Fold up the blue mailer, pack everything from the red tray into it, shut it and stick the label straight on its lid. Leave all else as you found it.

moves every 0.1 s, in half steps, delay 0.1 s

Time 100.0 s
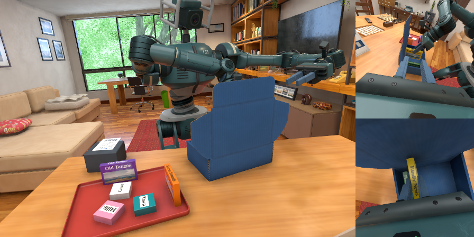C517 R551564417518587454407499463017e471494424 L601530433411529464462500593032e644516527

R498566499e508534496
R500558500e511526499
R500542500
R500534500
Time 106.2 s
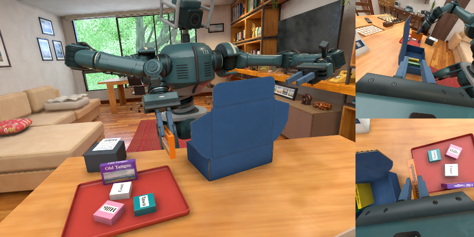C517 R491558398515586452405500470017e413492437 L601530433411529464462500593032e644516527

R618502547502494501500e613478441
R625502532501494498500e623488447
R625504525501494498500e629492459
R619502520e622496471
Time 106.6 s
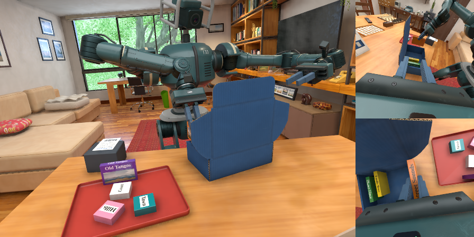C517 R513558408516587453406499466017e433489428 L601530433411529464462500593032e644515527

R609502517498496499500e605500483
R586504514500494497500e582504493
R561508510
R532506505
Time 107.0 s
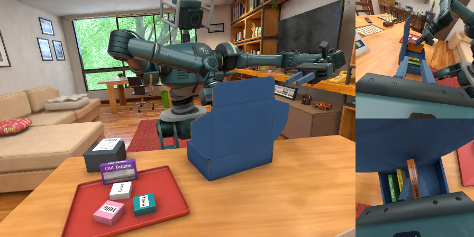C517 R538559412518587454407500463017e459489424 L601530433411529464462500593032e644516527

hold
hold
hold
R502524501
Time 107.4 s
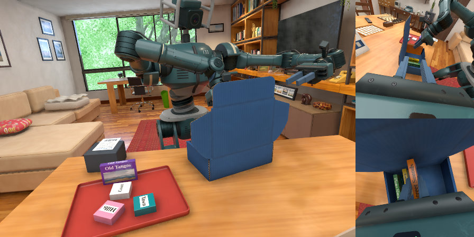C517 R541560412519587454407500463017e460489424 L601530433411529464462500593032e644515527

R503548502
R502562501
R500566500
R500556500
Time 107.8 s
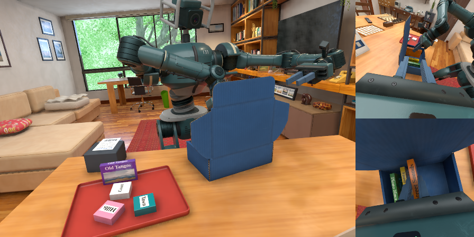C517 R541569413519587454407500462017e462495423 L601530433411529464462500593032e644516527

R500544500e510522497
R499534502e513516500
R499528502500500500515
R500516500500500500509
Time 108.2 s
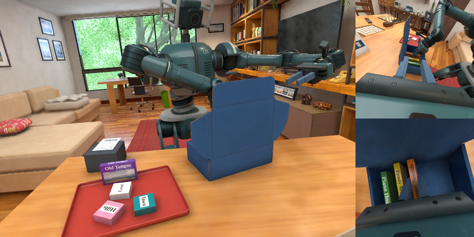C517 R541580413519587454407500463017e465501422 L601530433411529464462500593032e644515527

hold
hold
R500496500
R498474499
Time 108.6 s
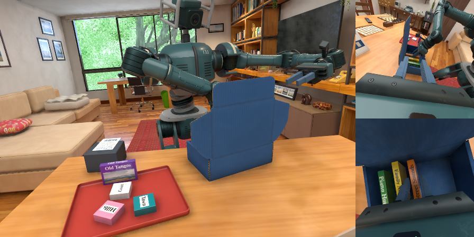C517 R541582413519587454407500463026e465502422 L601530433411529464462500593032e644515527

R496452499
R480448497503492502500
R459456493505482507505
R434476486508470509500e413470507
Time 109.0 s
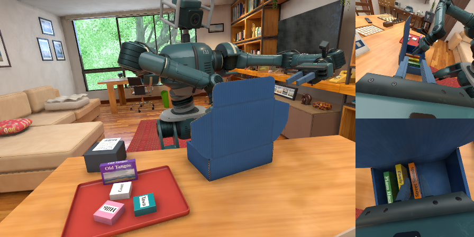C517 R538572412519588456409499459026e457495422 L602530433411529464462500593032e644515527

R410494482511458511509e391478516
R389502479514450514500
R378504477516446515503
R373504476515444517500
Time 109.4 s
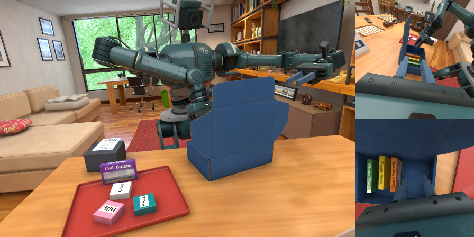C517 R517570408524593471427497431039e430493428 L601530433411529464462500593032e644516527

R372502475512442520500
R372502475511442521500
R369502475508444522500e435510543
R367502474505442522500e444508542
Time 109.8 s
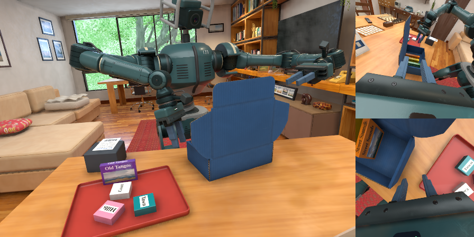C517 R492571403520597488458497409039e414495436 L601530433411529464462500593032e644516527

R369502473504442524503e456508536
R379502473504448524500e466508530
R393502477504454521500e473510525
R418506481502464517500e482510516
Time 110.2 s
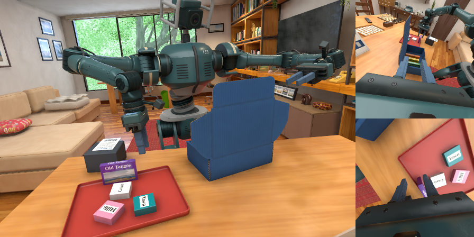C517 R464571398508600498499498400042e403497445 L601530433411529464462500593032e644515527

R443512485500476513500
R471510492499488507500
R491504498500496503500
hold
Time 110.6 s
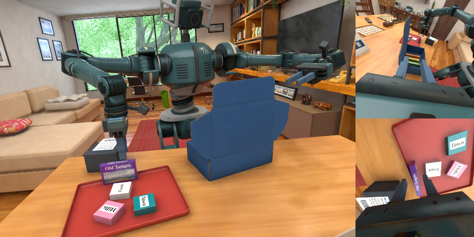C517 R451573395500600500519499402042e400499448 L601530433411529464462500593032e644515527

hold
R498506499
R495514496
R495524496500498500500
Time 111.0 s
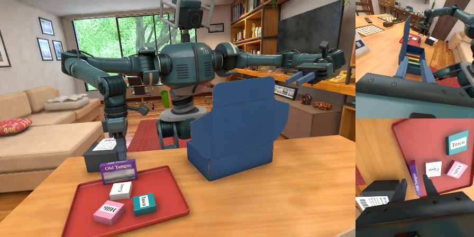C517 R451573395500600500520500402042e400499447 L601530433411529464462500593032e644515527

R498534499
R500540500
R501538498500500500470
R500522500
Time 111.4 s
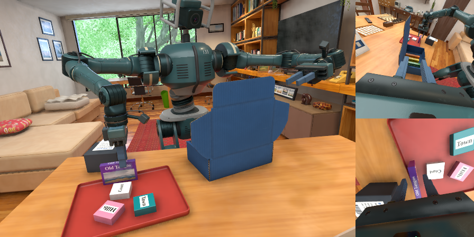C517 R450581394500600500520500402042e402501446 L601530433411529464462500593032e644515527

R500508500
R500500500
hold
hold
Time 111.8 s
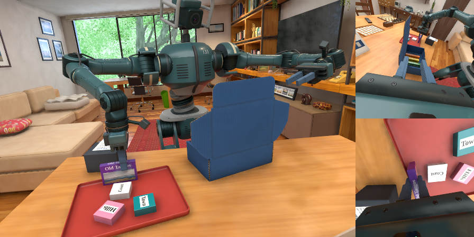C517 R450583394500600500520500402017e402502445 L601530433411529464462500593032e644515527

R500494500
R500470500
R500442500
R502418501
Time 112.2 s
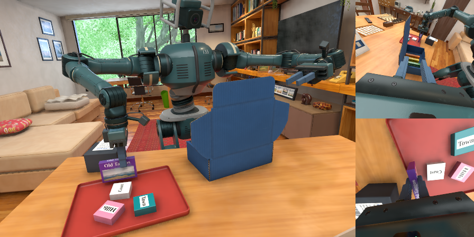C517 R450579394500600500521500402017e401501446 L601530433411529464462500593032e644515527

R508410503500496500500
R531424509500480500500
R557448515500464500500e521474483
R586474520500446503500e540470465
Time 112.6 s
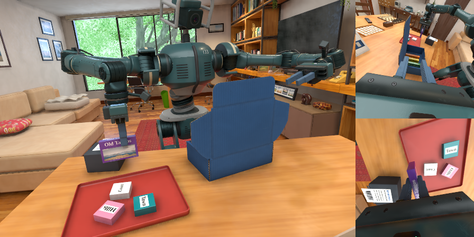C517 R457561396500600499535499406017e401496447 L601530433411529464462500593032e644515527

R609492527502434501500e553474455
R619502530500428500500e565480450
R623502531500424500500e577482448
R625500532500422500500e585484450
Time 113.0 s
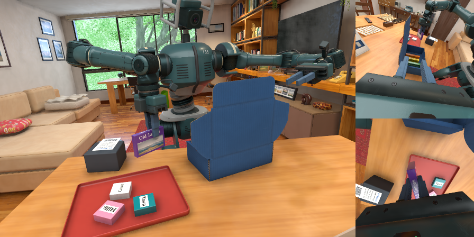C517 R479560402500600499574500433017e412492439 L601530433411529464462500593032e644515527

R625500532501422498500e593490454
R626500531501422498500
R623502531500424500500
R618502532500428500500
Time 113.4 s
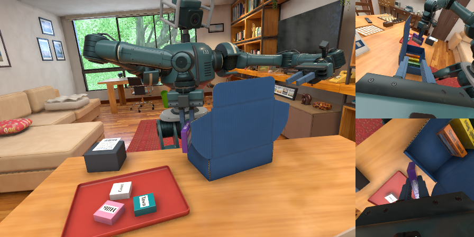C517 R510560410500600500600500494017e439489426 L601530433411529464462500593032e644515527

R606500528498434499500
R584504520498448499500
R560508514500462500500e557502496
R532506508501480498500
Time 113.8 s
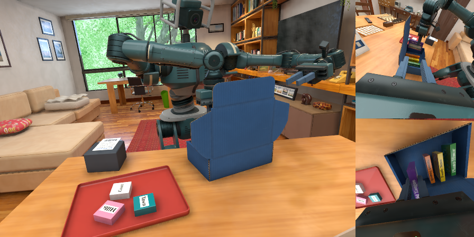C517 R529561415500600500594500535017e456491423 L601530433411529464462500593032e644515527

hold
hold
hold
R502524501
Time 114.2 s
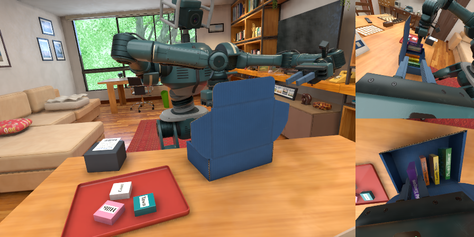C517 R531562415501600500593499537017e457491423 L601530433411529464462500593032e644515527

R503548502
R503562502
R502566501
R500558500
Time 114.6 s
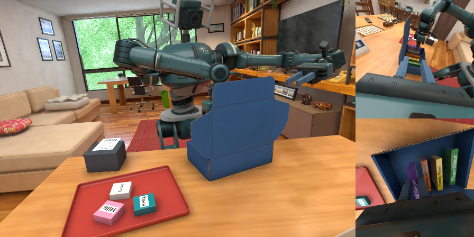C517 R531574416500600501593499537017e459498422 L601530433411529464462500593032e644515527

R500544500
R500534500
R500526500498500499515
R500514500500500500509
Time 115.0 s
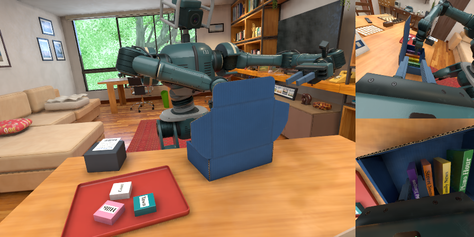C517 R531583416501600500593499537017e460502422 L601530433411529464462500593032e644515527

hold
hold
R500496500
R500474500
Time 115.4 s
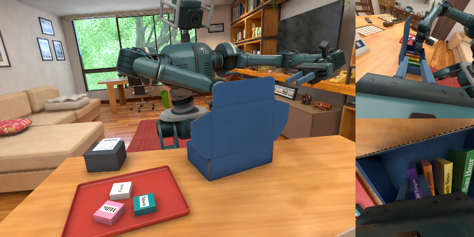C517 R531583416500600500593499537026e460502422 L601530433411529464462500593032e644515527

R496452499500502500505
R481446498500510500500
R461454495503518500511e458470505
R435472489506530499500e435476508
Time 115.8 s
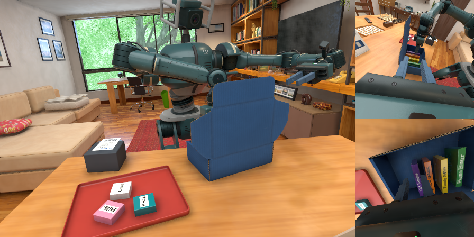C517 R527572415501600501595499530039e454496422 L601530433411529464462500593032e644515527

R412490486507542501518
R391500483508554499500
R379502479511560499520
R379500466511564499500
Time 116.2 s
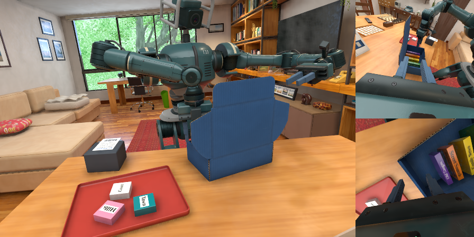C517 R504571411503600507600497491066e432496427 L601530433411529464462500593032e644516527

R386500451511570499512e412508537
R401500429511572496500e437506532
R415500410511572496500
R435500395509570495500
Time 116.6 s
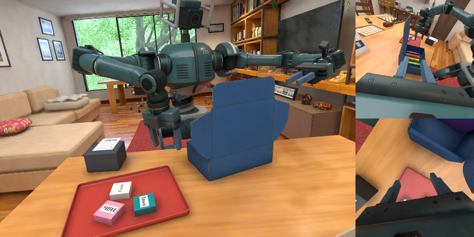C517 R483571399510599511584497446078e419497433 L601530433411529464462500593032e644515527

R452500386508566493500
R464500385506562492500
R470502392505556494500
R480512413504544495500
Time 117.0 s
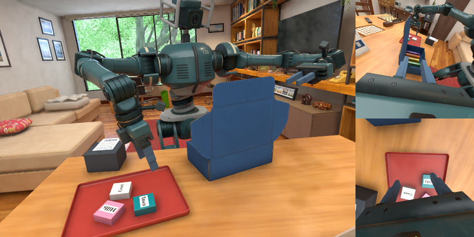C517 R472571371522597510543499410078e423502430 L601530433411529464462500593032e644515527

R487526436501532496500
R493542464500518497500
R500548487
R504534498
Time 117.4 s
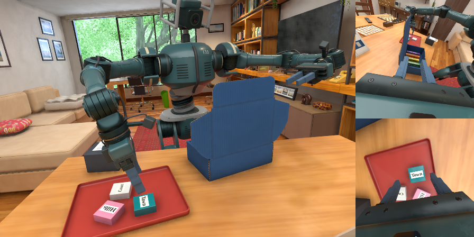C517 R470578362525596507528500404078e429507427 L601530433411529464462500593032e644515527

hold
hold
hold
R501510498
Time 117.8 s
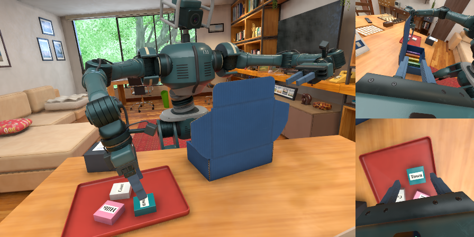C517 R470580362525597507528500404078e430509426 L601530433411529464462500593032e644515527

R504522495500502500500
R507528495
R507528498500502500500
R504530498
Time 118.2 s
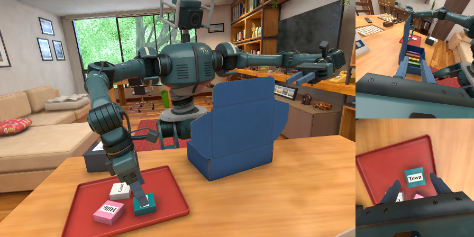C517 R471585361525597507527500404078e432511426 L601530433411529464462500593032e644515527

R501534498
R501534498
R500530500500502500472
R500518500
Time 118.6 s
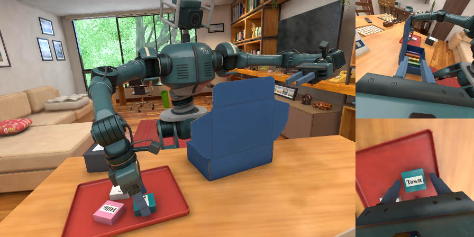C517 R471593361525597507526500403072e435516425 L601530433411529464462500593032e644515527

hold
hold
hold
hold
R500494500
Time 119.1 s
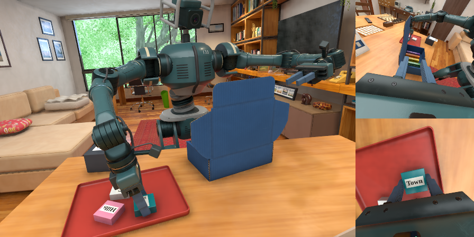C517 R471594361525597506526500403055e435517425 L601530433411529464462500593032e644515527

R500472500e494474501
R500444500e486464502
R499420502e479454504
R499410504e479454507
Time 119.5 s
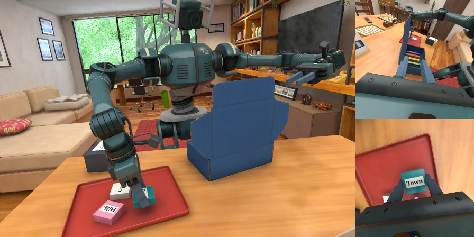C517 R471583361525597506526499403055e432510426 L601530433411529464462500593032e644516527

R508420516500498500500e476454511
R514442534e468462515
R525462558500498500500e454470522
R535480581500496500500
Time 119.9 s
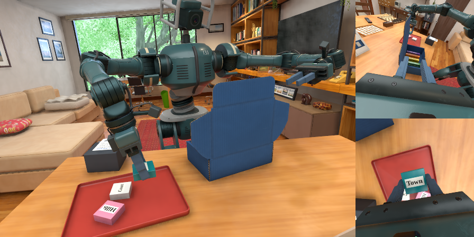C517 R474570367525597506527499404055e427502428 L601530433411529464462500593032e644516527

R546486597500494500500
R555488605
R570492601503494500500
R583498591503494500500e515484494
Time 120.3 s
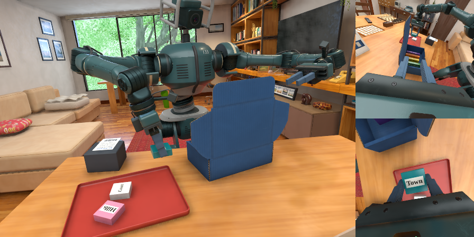C517 R485567388524597506530499405055e417498434 L601530433411529464462500593032e644515527

R602506571501494498500e547486476
R611512552500494500500e570490466
R611516540500494500500e581494465
R601516527501494498500
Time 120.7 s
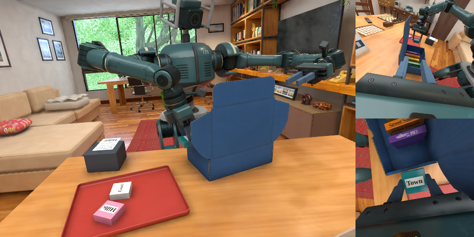C517 R510569404523597508535500406055e431494427 L601530433411529464462500593032e644515527

R579516516
R557518512500498497500
R528510507
hold
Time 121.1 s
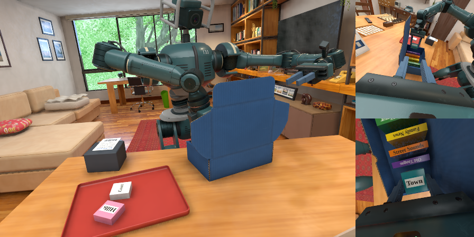C517 R523572407524597509537500407055e441496424 L601530433411529464462500593032e644515527

hold
hold
R500524497
R498550496
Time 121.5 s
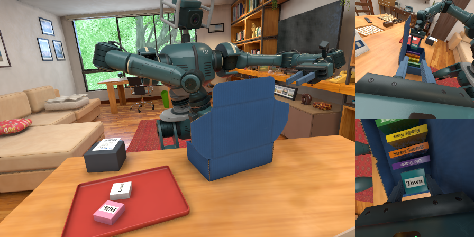C517 R523574406524597509537499407055e442497424 L601530433411529464462500593032e644515527

R498564499
R500564500
R500556500
R500544500
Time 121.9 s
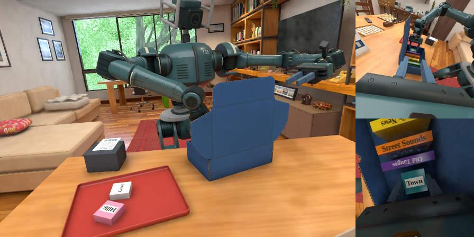C517 R523588406524597509537500407055e444505423 L601530433411529464462500593032e644515527

R500534500e512512497
R500528500500498500514
R500514500500498500509
hold
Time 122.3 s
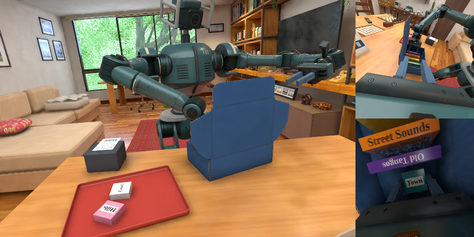C517 R523594406524597510538500407065e445507422 L601530433411529464462500593032e644516527

hold
R500496500
R500472500
R500444500
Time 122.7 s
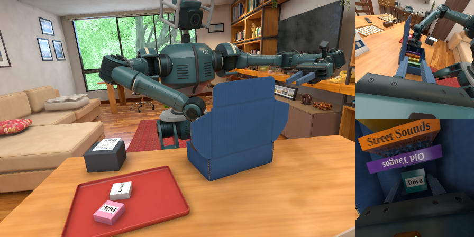C517 R523593406524597509538500407064e445507422 L601530433411529464462500593032e644516527

R500422500
R496416499499500502503
R480428497500502500500
R461450492500504500507
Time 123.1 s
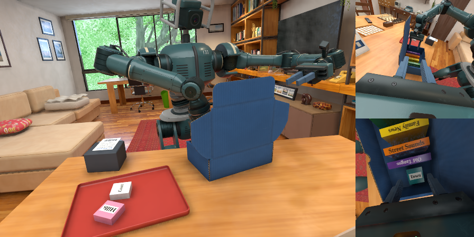C517 R521574406524597509537499407067e440498424 L602530433411529464462500593032e644516527

R433474485502504501500
R411492481502504501505e429494525
R391500473500508500500e421500532
R382500465500510500503e414504541
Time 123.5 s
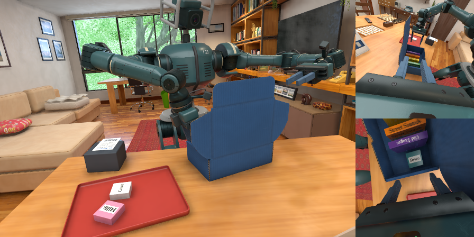C517 R502571401525597508533499405076e424496430 L601530433411529464462500593032e644515527

R379502460500510500500
R382500453502512501500
R384500444502516501500
R388502442500518500500
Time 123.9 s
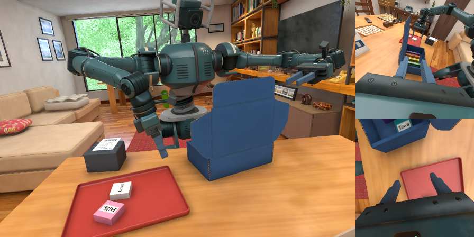C517 R479571392525597506525500403079e412498437 L601530433411529464462500593032e644515527

R395502443499518502500
R405502446500516503500e487504510
R425512453500512500500e498500503
R446526468500510500500e500508500
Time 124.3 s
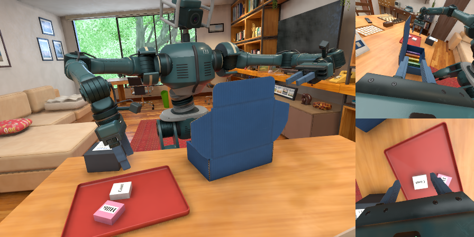C517 R455572379526596503511500401079e406501442 L601530433411529464462500593032e644515527

R471540482
R489548494499502502500
R498534499
hold
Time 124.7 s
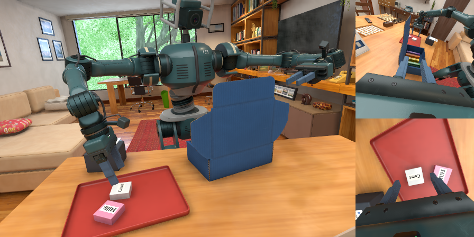C517 R451580377526597502509500400079e406504441 L601530433411529464462500593032e644515527

hold
hold
R502516501
R500532503
R499540502
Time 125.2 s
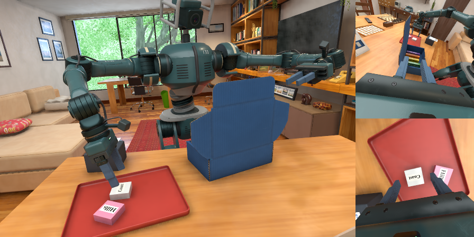C517 R451583377526597502509500400079e407506440 L601530433411529464462500593032e644516527

R500540500
R500540500
R500538500500500500472
R500524500
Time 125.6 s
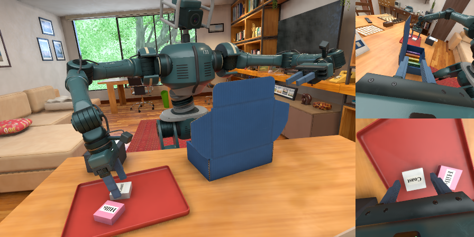C517 R451592377526597502509500400078e408509439 L601530433411529464462500593032e644515527

R500508500
hold
hold
hold
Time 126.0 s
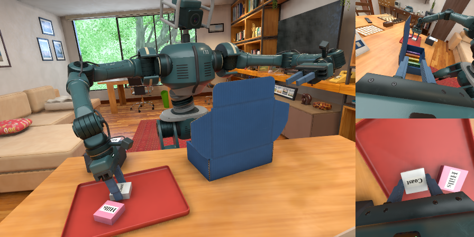C517 R451594377526597502509499400055e409510439 L601530433411529464462500593032e644515527

R500496500
R500472500500500500495
R500444500
R502422501
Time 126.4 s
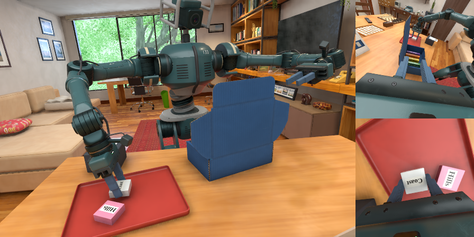C517 R451590377526597502509499400055e408509439 L601530433411529464462500593032e644516527

R505412504e489466511
R523422513500498500500e493466509
R546442526500496500500
R569470539502496501500
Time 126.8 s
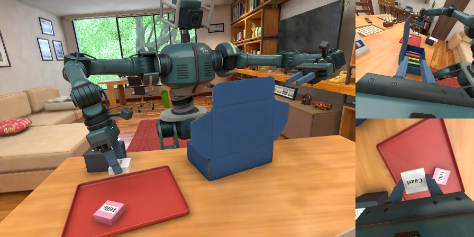C517 R456571380526597502510499401054e405501442 L601530433411529464462500593032e644516527

R587490548500494500500
R600498554501494498500
R608500557501492498500e533484475
R610502554500490500500
